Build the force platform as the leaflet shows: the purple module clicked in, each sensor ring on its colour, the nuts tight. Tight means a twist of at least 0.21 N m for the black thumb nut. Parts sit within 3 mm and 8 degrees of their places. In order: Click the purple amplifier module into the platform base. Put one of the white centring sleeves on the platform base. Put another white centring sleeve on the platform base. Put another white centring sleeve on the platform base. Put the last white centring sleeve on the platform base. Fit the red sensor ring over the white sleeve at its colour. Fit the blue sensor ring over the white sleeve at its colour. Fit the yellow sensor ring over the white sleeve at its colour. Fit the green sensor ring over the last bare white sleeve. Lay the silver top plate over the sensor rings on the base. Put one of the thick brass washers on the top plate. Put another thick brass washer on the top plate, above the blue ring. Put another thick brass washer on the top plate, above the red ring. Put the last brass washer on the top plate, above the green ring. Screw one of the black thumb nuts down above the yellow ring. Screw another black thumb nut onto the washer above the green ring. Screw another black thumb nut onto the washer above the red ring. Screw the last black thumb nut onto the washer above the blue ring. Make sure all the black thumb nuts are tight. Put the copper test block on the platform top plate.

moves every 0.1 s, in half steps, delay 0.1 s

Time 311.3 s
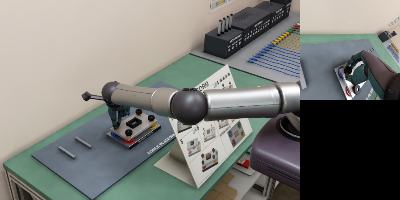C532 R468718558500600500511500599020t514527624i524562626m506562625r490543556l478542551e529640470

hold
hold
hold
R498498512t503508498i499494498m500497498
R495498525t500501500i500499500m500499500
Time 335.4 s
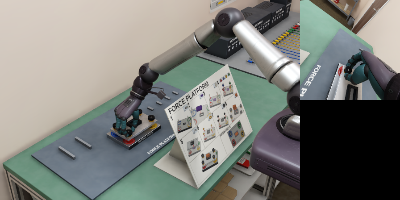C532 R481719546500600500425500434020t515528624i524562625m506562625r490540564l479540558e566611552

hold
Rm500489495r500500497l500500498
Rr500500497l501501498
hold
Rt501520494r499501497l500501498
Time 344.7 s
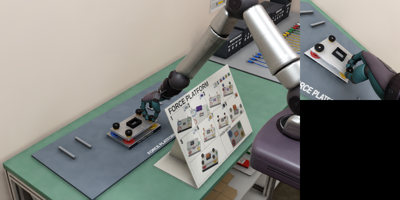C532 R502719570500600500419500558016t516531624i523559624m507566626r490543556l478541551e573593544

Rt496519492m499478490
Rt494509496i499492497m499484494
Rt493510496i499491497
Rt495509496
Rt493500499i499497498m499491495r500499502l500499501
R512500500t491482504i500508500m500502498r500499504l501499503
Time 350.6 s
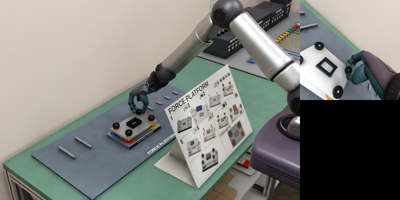C532 R489719582500600499416500554018t509529624i525561625m506564625r490542556l478542551e561598539

R502498500502530500500
R500498500500522500500t512527490i497486495m500489495
R502498500500518500500
R502498498500518500500t514527489i497485494
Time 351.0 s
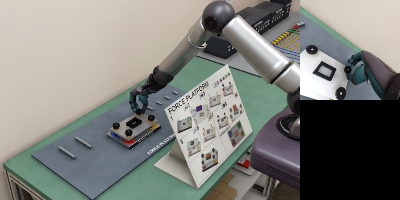C532 R490719583500600500428500569017t509531623i525563625m506562624r490543556l478542551e553598528

R500498498500516500500
R500498498500516500500
R500498498500516500500t515528489
R500498498500518500500
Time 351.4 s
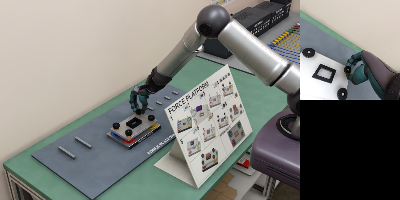C532 R490719583500600500434500575017t509531623i526563625m506562624r490543556l478542551e548599522

R502498498500518500500t517528489i496485494
R500498498500516500500
R502498500500498500500
hold
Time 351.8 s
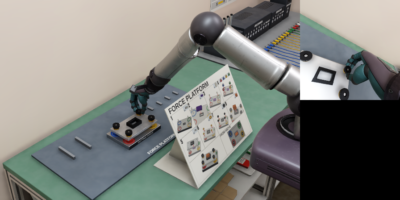C532 R490719583500600500441500581017t510530623i526563625m506562624r490543556l478542551e543602514

Rt518528488i495484494
hold
hold
R502498498t516529488m499493497
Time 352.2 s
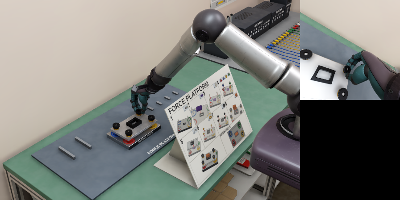C532 R491719584500600500438500578017t512530624i524564625m506560623r490543556l478542551e544601516

Ri498482493m500499500
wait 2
Rt511526490i497483494m500500501
Rt505512497i499492498m499500500
R493500493t500499500i500501500m500500499
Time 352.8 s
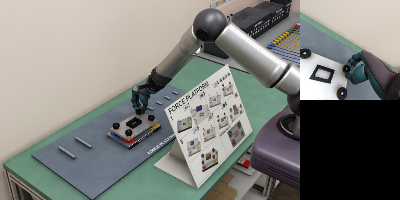C532 R491719584500600500438500579015t516531624i523565625m506556622r490543556l478542551e545600517

Rt500497500i500502500m500502500
Rt501496500i500505500m501505500
Rt502491500i500510500m500515502r500499502l500499501
Rt502491500i500506500m501518502r500498506l500500503
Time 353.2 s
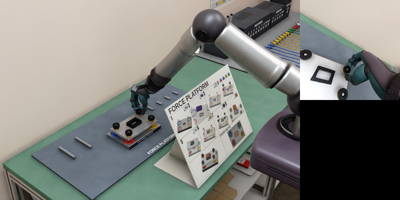C532 R490719584500600500438500579024t514525624i523568625m506559622r490543556l478542551e544601516

Rt501494500i500503500m500516502r500499504l500499504
Rt500499500m500505501r500497504l501497504
R504498499m500499501r500498504l501498505
hold
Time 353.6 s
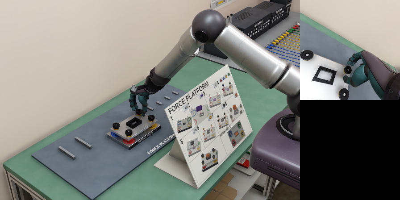C532 R490719583500600500438500579041t515519624i523573625m506576625r490540561l478539556e544601516

R499482496
R494462489500498500500r500500502l500500501
R473450465500492500500l500500501
R447452435500486500500r500501501
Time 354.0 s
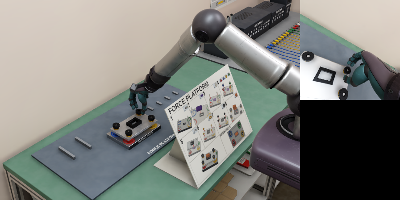C532 R490717583500600500438500578039t515520624i523573625m506574625r490539565l479539559e544600514

R422468406500482500500
R406482388500480500500
R410496391500482500500
R422506404500482500500
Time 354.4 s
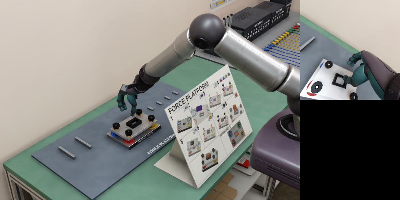C532 R477711568500600500431500572039t515520624i523573625m506574625r491540565l479539559e541599502

R446518433
R470530462500492500500
R490538483
R497538494
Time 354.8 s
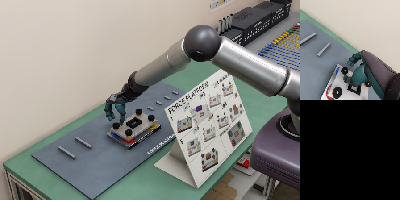C532 R468714558500600500426500567039t515520624i523573625m506574625r491540566l479539559e537604493

R502528500
hold
hold
hold
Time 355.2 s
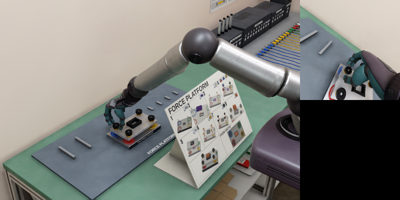C532 R468718557500600500426500567039t515520624i523573625m506574625r491540566l479539559e536606495

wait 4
R504498501
hold
hold
hold
R504500501t500502500i500497500m500498500
Rt500504500i500495500m500495500
Rt500504500i500495500
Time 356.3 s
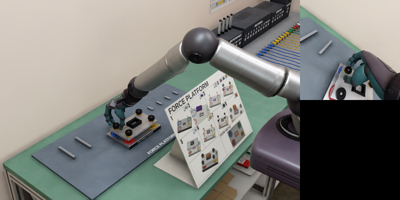C532 R468719557500600500426500567037t515520624i523572625m506572625r491540566l479539559e536606495

R502498502t500504500i500495500m500495500
R502498502t500503500i500495500m500495500
Rt500503500i500495500m500495500
Rt499503500i500495500m500495500
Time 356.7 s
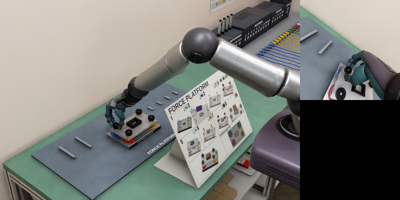C532 R468719558500600500426500567026t516525624i523565626m506566625r491540566l479539559e536606495

R504498501500502500500t499504500i500499500m500495500
R504500501500514500500t500501500i500498500m500499500e483530454
R504500499500530500500t501511498i499493498m500496498r500500499l500500499
R504500497500540500500t502521493i498488496m499491495r500500497l501500497
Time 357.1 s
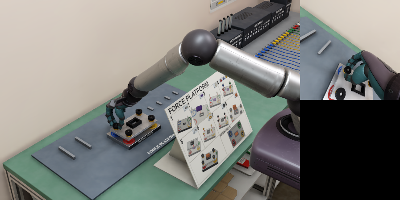C532 R468719558500600500427500568023t515525625i524564626m506563626r491540566l479539559e535607494

R502498498500546502500t503528490i498484494m499488494
R502496500500548502500t505527490r500500497
R502496500500548500500t507527490i497483494m500487495r500500497l500500498
R502494500502548500500l500500498
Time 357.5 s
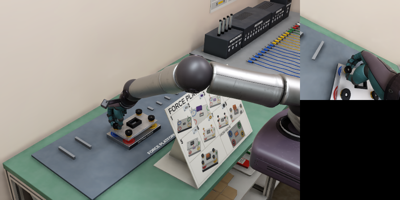C532 R469719558500600499444501583018t511529623i525563625m506561624r491540562l479539557e531619478

R502494500502548500500t510527490i496483494r499500497l500500498
R502496500502550500500t511527490r499500497l501501498
R504496499500548500500
R504496499500540500500t512528489m499485493r500501498l500501498
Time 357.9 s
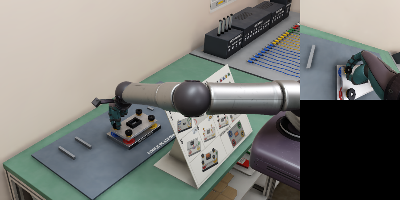C532 R468719558500600500471500596018t510529624i524561625m507563625r490540559l479540554e530632468

R506496501500530500500
R506498501500524500500t514528489i497485494l500501498
R504498499500498500500t515528489r500501499
hold
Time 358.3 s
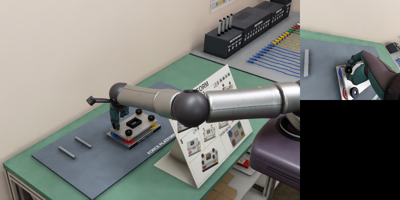C532 R468719558500600500486500599018t509529623i525561625m507563626r490541557l478541552e530639466

Rt516528489i496485494m499483492r500501499l500501499
hold
hold
Rt513523492i497487495m498486494r500501500
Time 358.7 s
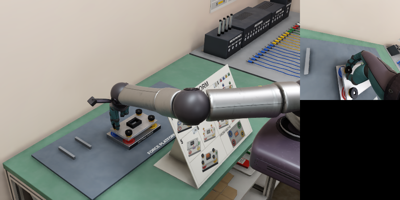C532 R468719558500600500481500598018t511529624i525561625m508563625r490542556l478542551e530637467

Rt505509498i498495499m499495498
Rt499499500i500501500m500501500r500499500
Rt499497500i500503500m501503500r500499500
Rt500495500i500505500m500504500
Rt503490500i500512499m500510499r500499504l501498502
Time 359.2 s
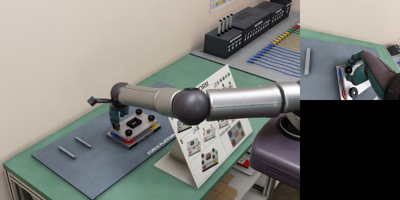C532 R468719557500600500481500598024t510526624i526564626m508566626r490541556l478542551e530637467

Rt503493500i499512499m499508499l500498503
Rt503497501i499507500m499505500r500499507l501498506
Ri499501500l500499504
Rt502501500r500500504
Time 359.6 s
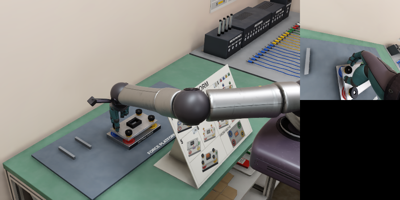C532 R468719557500600500481500598041t513519624i525575625m507574625r491540561l478540554e530638467

R502494502i499499500m500499500l500500502
R506478497r500500502
R513460492l500500502
R536450471l500500502
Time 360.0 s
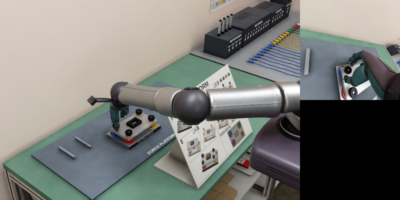C532 R468718558500600500482500598039t515520624i524574625m507574625r491540565l479539558e530637467

R562454451
R574474439e532454423
R573498443e529472431
R551520461
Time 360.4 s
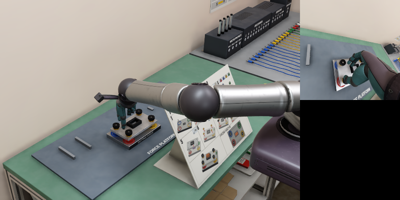C532 R475711552500600500481500598039t515520624i523574625m507574625r491540566l478539559e533629458

R529532480
R513536492
R506534499
R504522499
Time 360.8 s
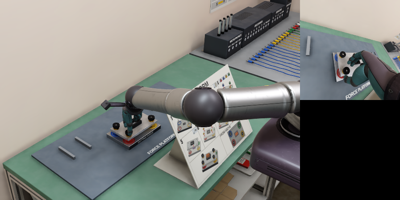C532 R481716547500600500481500598039t515520624i523574625m507574625r491540566l478539559e535629453

R504512499
hold
hold
hold
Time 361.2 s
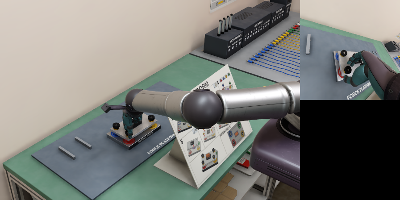C532 R482718547500600500482500598039t515520624i523574625m507574625r491540566l478539559e535630453

Rt500504500i500496500m500495500
R502500502
Ri500496500m500495500
Rt500503500i500496500m500495500
Rt500503500i500496500m500495500
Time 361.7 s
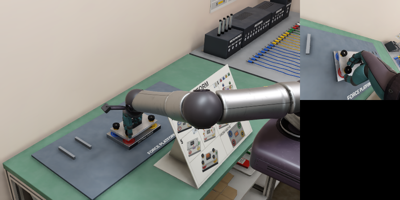C532 R482719547500600500481500598031t515523624i523570625m507569625r491540566l478539559e535630453

Rt500503500i500496500m500495500
Rt500503500i500496500m500495500
Rt500501500i500496500m500499499
Rt500499500i500496500m500500499
Rt500504500i500499500m500496499
Rt501515496i499495498m499491497r499500498l501500498
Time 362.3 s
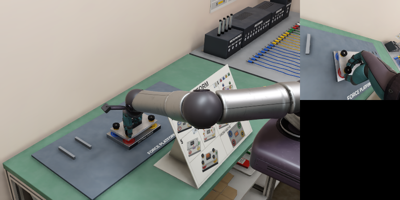C532 R482719547500600500482500598024t515525624i524564626m507564625r491540566l478539559e535631453

R502498500t502522494i499491497m499488496r500500497
Rl501500497
Rt501520494i499490497m500489496r500500497
Rr500500497l501500498
Rl500500498
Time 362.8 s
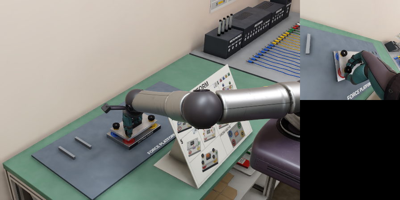C532 R482719547500600500482500598020t516528624i524563625m506562625r491540563l479539557e535631453

Rt501522493i498490497m499489495r500500497l500500498
Rt502525491i498489496m499487494l500500498
Rt502528490i498488496m499486494r500501497l500501498
R502498500500514500500t501521493i498491497m500489496l500501498
R502498500500530500500t501520494m500490496l500501498
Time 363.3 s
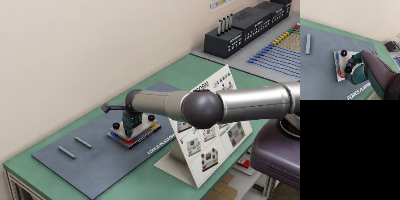C532 R481719547500600500482500598019t516528624i524563625m506562625r491540559l479540553e535631453

R504498499500542500500r499501499
R504498499500546500500l500501499
R504498501500548500500
R504498501500548500500t505523492i498490496m499487494r500501499e493546511
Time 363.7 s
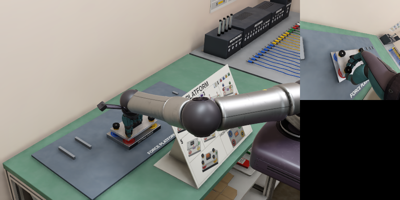C532 R481719547500600500500500600020t513528624i524563625m506563626r490541557l478541551e535637452

R506498501500548500500t507526491i498488496m499485493
R506498499500548500500t509528490i498487496m499484493r500502499
R506498499500540500500t511528490i498488496
R506498499500530500500
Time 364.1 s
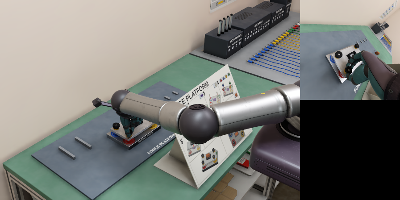C532 R481719547500600500525500597018t509529624i524561625m506563626r490542556l478542551e534643454

R506498499500522500500t513528489m499483492
R502496500500518500500i497487495m500486493
R500498502498518500500
R500496502498518500500t513527489i496485494m500488494
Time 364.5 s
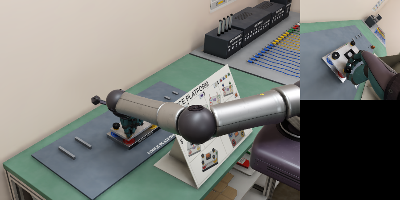C532 R482719546500600500538500593017t510530623i525563625m505560625r490543556l478542551e533645457

R500496502498516502500
R500496502500516500500
R500496502500516500500
R500496502500518500500t515528490i498485495
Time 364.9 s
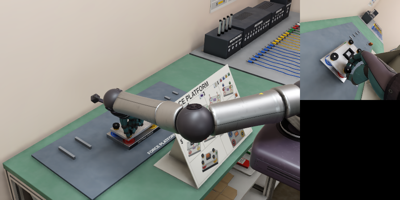C532 R482719546500600500547500588017t510530623i523563625m505560625r490543556l478542551e532646459

R500496502500518502500
R502498500500498500500t516528489
hold
Rt517528489i497484494m500488495
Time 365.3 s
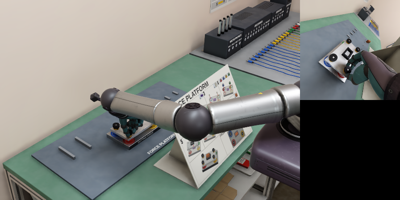C532 R482719546500600500553500585017t509530623i524563625m505560625r490543556l478542551e531646461

hold
hold
R502498500t517529488m500490495
hold
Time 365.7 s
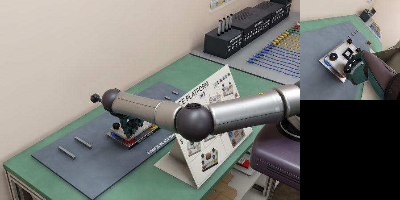C532 R482719546501600500550499587016t511530623i525563625m505558625r490543556l478542551e532646460

hold
Ri496482493m500492496
hold
R499498504t516528488m501495498
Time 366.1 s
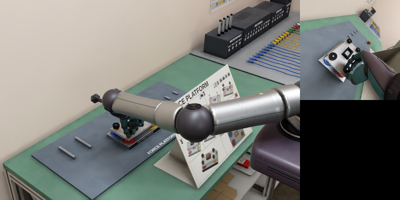C532 R483719546501600500550499587014t514530623i524564625m505555623r490543556l478542551e532646460

Rt515528488m501497499
Rt513527489
Rt507513496i498491497m500499499
R495498507t499500500i500501500m499500500
Rt500498500i500503500m499502500
Rt501496500i500504500m499504500
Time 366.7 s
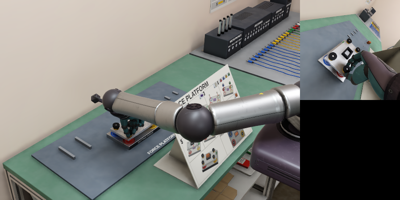C532 R483719546501600500550499587015t514529624i524564625m506555623r490543556l478542551e532646460

Rt503490500i500512500m500517501r500498502l500499501
Rt504484500i500513500m501524501r500499504l501497503
Rt503486500m501523501r500498507l501498505
Rt501494500i500504500m501510501l500499503
